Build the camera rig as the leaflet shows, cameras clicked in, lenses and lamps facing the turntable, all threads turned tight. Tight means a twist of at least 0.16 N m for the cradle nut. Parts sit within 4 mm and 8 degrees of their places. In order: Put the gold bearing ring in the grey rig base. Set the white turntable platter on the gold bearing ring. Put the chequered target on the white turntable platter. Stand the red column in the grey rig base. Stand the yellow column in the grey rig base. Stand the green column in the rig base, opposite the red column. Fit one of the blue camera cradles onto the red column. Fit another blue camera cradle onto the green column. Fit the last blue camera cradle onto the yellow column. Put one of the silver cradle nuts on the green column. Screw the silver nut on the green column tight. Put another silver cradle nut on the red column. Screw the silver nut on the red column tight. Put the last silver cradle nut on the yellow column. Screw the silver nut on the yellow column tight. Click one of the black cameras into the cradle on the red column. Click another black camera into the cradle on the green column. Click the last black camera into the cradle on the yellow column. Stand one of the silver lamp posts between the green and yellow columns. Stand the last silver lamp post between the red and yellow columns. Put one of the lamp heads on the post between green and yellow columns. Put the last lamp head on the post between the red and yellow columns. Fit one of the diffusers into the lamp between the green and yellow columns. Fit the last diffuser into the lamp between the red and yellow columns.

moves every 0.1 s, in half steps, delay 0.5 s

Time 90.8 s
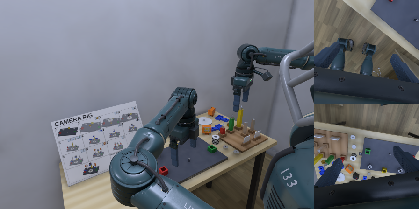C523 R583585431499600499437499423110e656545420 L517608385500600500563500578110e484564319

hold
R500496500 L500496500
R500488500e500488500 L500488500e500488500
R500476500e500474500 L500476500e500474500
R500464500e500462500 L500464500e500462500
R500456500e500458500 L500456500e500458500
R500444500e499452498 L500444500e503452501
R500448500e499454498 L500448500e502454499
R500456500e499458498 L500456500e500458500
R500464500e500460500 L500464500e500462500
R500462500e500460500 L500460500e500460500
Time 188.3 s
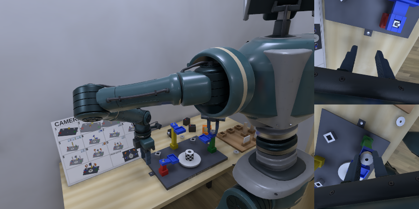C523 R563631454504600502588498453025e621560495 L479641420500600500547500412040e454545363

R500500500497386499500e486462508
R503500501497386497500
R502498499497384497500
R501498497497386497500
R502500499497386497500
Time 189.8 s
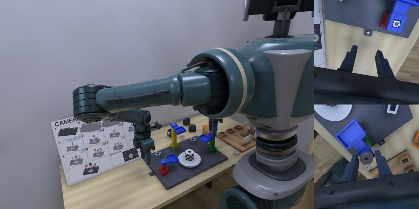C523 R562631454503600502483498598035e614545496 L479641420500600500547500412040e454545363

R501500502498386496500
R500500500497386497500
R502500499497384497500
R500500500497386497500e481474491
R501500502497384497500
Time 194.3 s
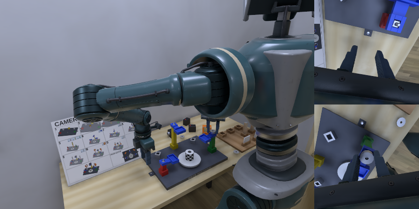C523 R562631454503600502596498471035e621559495 L479641420500600500547500412040e454545363

R502500499497384497500e486470502
R502500499497386497500
R500500500497386497500
R500500500497386497500e485468500
R500500500497386497500
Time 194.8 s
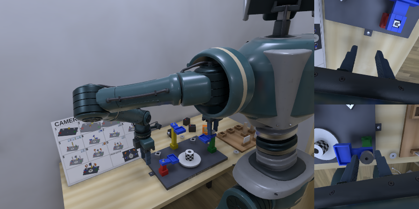C523 R562631454503600502566496575035e617550496 L479641420500600500547500412040e454545363

R500500500497384497500
R500500500497386497500
R501500502497386497500
R502500499497386497500e484474494
R500500500497386497500
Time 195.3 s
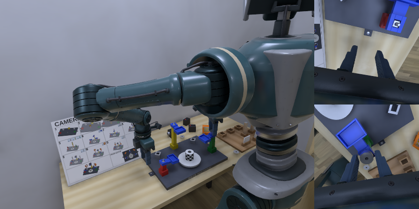C523 R562631454503600502469499595035e612543496 L479641420500600500547500412040e454545363

R500500500497384497500
R500500500497386497500
R502500499497386497500
R500500500497384497500e487474495
R500500500497386497500
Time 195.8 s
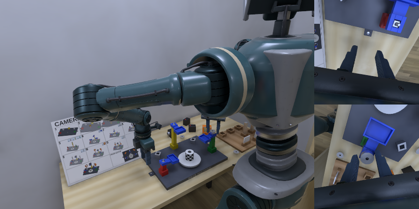C523 R563631454503600502405502532035e610538495 L479641420500600500547500412040e454545363

R500500500497386497500
R502500499497392497500
R501500502499432498500
R500500500499474498500
hold
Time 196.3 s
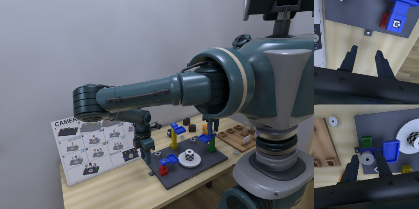C523 R562631454503600502425504434035e606532494 L479641420500600500547500412040e454545363

hold
R500500500501550502487e503502501
R500500500503600503500
R500500500503622503500
R500500500503624503494
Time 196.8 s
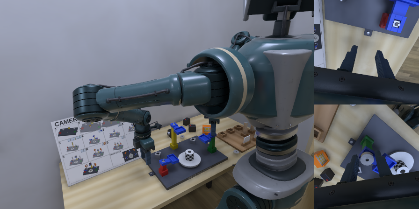C523 R562631454503600502477503403035e604529493 L479641420500600500547500412040e454545363

R500500500503624503500
R499500503503624503500e513520505
R499500503506624504500
R498500501506624504500
R500500500504626505500
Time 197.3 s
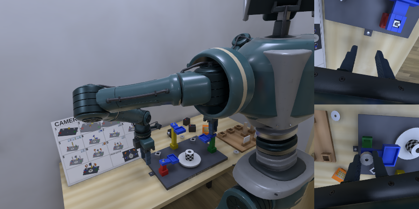C523 R562631454503600502421504439026e605531494 L479641420500600500547500412040e454545363

R498500501504626505500e515524504
R498500501504624505500
R498500501503624503500
R498500501504624505500e516528502
R498500501504626505500
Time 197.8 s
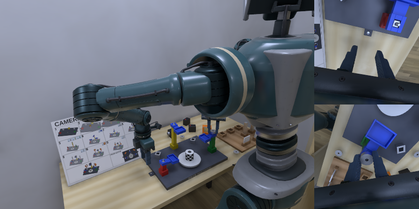C523 R563631454503600502411502545025e609538495 L479641420500600500547500412040e454545363

R498500501506624504500e513526501
R498500501503624503500
R498500501503624503500e513526499
R500500500504622505500
R500500500504624505500
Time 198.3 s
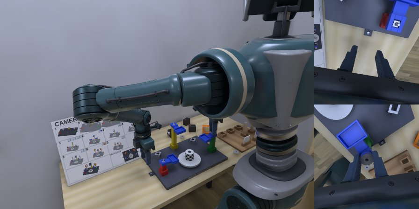C523 R563631454503600502502498600025e614545496 L479641420500600500547500412040e454545363

R498500501504626505500e516530497
R498500501503626503500
R497500499503616503500
R497500499502574504500
R498500501502528504500
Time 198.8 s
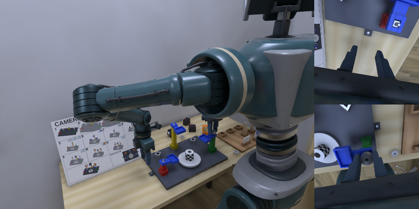C523 R563631454503600502595496532025e619554496 L479641420500600500547500412040e454545363

hold
hold
R497500499500452500510e491482504
R497500499497406499500
R498500501497386499500
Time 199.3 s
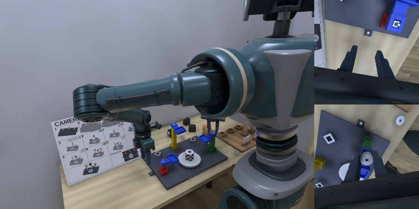C523 R563631454504600502590498456025e621560495 L479641420500600500547500412040e454545363

R502500499497386497500
R502500499498386496500e483464505
R500500500498386496500
R500498500497386497500
R502500499497386497500
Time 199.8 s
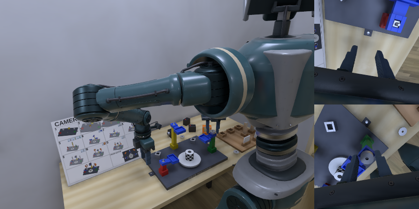C523 R562631454503600502600497496035e620558495 L479641420500600500547500412040e454545363

R502500499497386497500e485470500
R500500500497386497500
R498500501497386497500
R500500500497386497500
R502500499497384497500
